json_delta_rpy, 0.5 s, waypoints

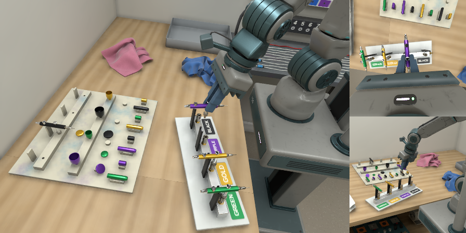R 376 223 981, 29 8 -95, 26 -97 0, 11. Base. Camera 441 654 1341, 3 -72 -70, -99 -13 9

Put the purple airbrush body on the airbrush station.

{"arm": {"position": {"x": -14.7, "y": 5.4, "z": -55.7}, "rotation": {"roll": 0.5, "pitch": 0.4, "yaw": 0.5}, "grip": 0.00}}
